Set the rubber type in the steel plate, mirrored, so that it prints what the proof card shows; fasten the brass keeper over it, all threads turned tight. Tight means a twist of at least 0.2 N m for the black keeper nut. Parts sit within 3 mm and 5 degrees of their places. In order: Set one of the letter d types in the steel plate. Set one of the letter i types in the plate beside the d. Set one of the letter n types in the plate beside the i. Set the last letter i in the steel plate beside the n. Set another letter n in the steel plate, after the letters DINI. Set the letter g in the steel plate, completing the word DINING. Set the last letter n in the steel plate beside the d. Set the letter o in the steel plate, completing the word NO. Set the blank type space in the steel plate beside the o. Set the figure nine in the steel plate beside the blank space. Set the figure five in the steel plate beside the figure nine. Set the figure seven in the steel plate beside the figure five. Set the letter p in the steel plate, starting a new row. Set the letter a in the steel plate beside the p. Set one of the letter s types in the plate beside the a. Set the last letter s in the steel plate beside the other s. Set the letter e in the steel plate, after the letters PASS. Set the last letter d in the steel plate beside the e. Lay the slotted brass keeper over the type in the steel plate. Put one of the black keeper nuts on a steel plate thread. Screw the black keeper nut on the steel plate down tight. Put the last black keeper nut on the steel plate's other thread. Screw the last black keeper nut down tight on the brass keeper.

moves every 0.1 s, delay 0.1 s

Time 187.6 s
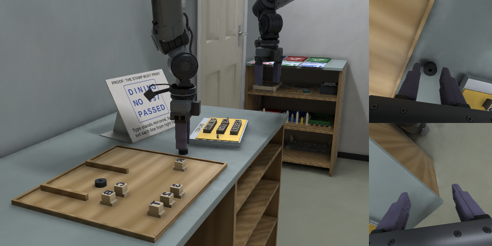C516 R577566627500600500587500549074e631470669 L497587507500600500517500599035e489465453

L500506500
hold
hold
L500500500499500500480
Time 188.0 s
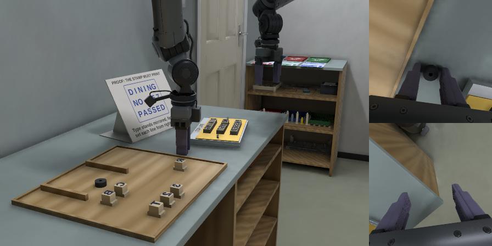C516 R577566627500600500587500549074e631470669 L498590507500600500517500599035e489467454

hold
hold
hold
hold
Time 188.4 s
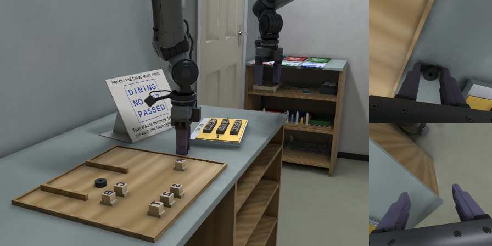C516 R577566627500600500587500549074e631470669 L497590507500600499517501599032e489467455

hold
hold
hold
L500490500
L501479501500499500500
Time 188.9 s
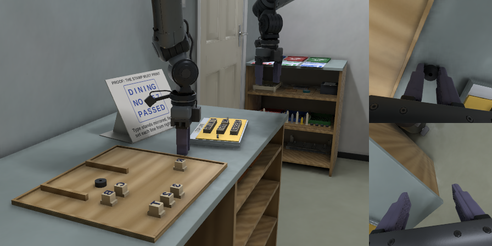C516 R577566627500600500587500549074e631470669 L498590507500600499517501599025e489467455

L503467506500493500500
L508462515500486500500
L515475527500475500500e494497516
L520491537500466500500e494511530
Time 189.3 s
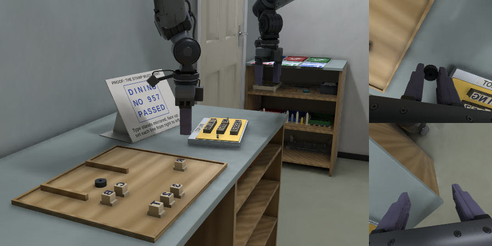C516 R577566627500600500587500549074e631470669 L500576511499600500501500600025e488462452

L522500539500462500500e496517535
L520501536500462500500
L518500533500462500500
L518500531500461499500
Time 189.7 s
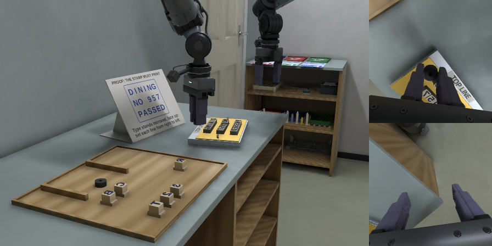C516 R577566627500600500587500549074e631470669 L509575528499600500448500585025e486468466

L517501530500461500500
L516501530500461500500
L516500530500461500500e506515528
L517500530500462500500e507514529
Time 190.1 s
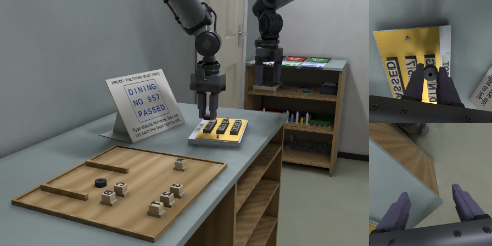C516 R577566627500600500587500549074e631470669 L517576541500600500409500542025e489476478

L518500531500462500500e508511532
L518500532500461500500e508505535
L518500534500462500500e508500539
L519500535500464500500e510501539
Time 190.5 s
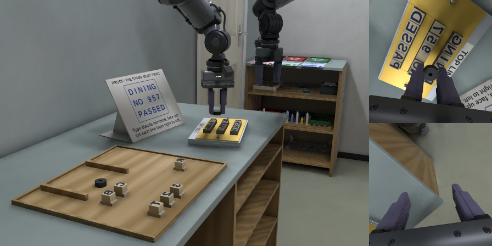C516 R577566627500600500587500549074e631470669 L524575555500600500401500485025e492481492

L519500533500469500500e513505534
L517500529500475500500e514508528
L513500523501482500500
L508500516501489500500
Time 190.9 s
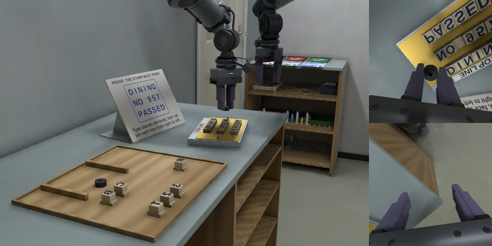C516 R577566627500600500587500549074e631470669 L532576569500600500417500445025e498482507

L504500507500495500500
hold
hold
hold
L500507500
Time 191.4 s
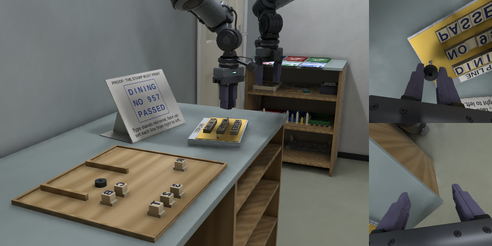C516 R577566627500600500587500549074e631470669 L534576571500600500421500439025e500484511

L500514499
L500515499
L500512500
L500509500
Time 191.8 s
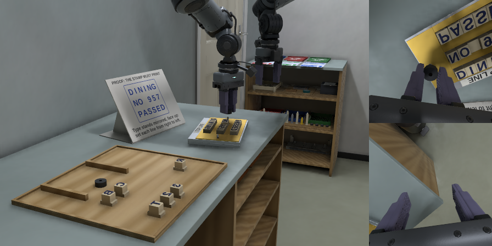C516 R577566627500600500587500549074e631470669 L534580571500600500421500439025e501486510

L500506500
L500505500
L500504500
L500503500
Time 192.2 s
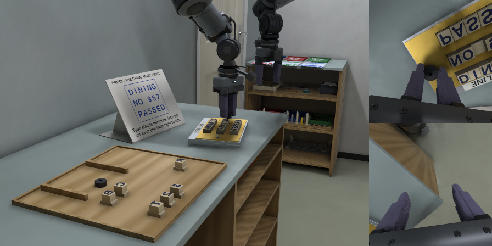C516 R577566627500600500587500549074e631470669 L534583571500600500421500439025e502487510

L500503500
hold
hold
L500502499500523500500
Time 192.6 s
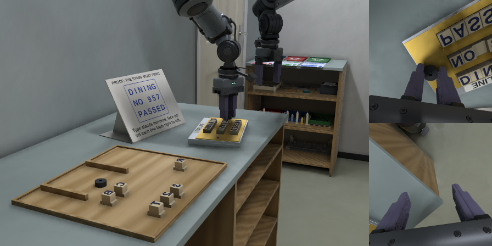C516 R577566627500600500587500549074e631470669 L534584571500600500421500439025e502488510

L500502499500546500500e495484511
L500502499500554500500
L500502499500554500500
L500502499500555500500e497482514
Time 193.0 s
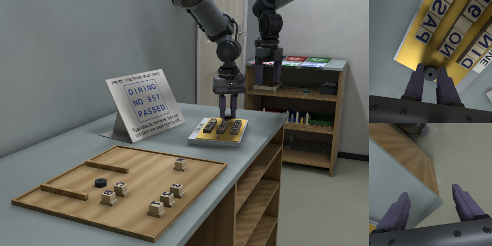C516 R577566627500600500587500549074e631470669 L534584571500600500400500498025e501482514

L500502499500556500500
L500502499500555501500
L500502499500555501500e500480517
L500502499500555500500
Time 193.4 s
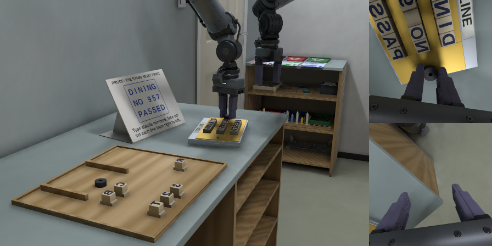C516 R577566627500600500587500549074e631470669 L534584571500600500431500572025e500474520

L500502499500555500500e501488510
L500502499500556501500e501496504
L499502499500556501500e501499502
L499502499500555500500e501499501
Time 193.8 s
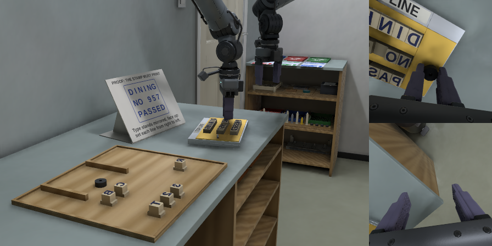C516 R577566627500600500587500549074e631470669 L534584571500600500507500600025e500469524

L500502499500555500500e500500500
L500502499500555500500e500501500
L500502500500555500500e500500500
L500502500500555500500e501499501
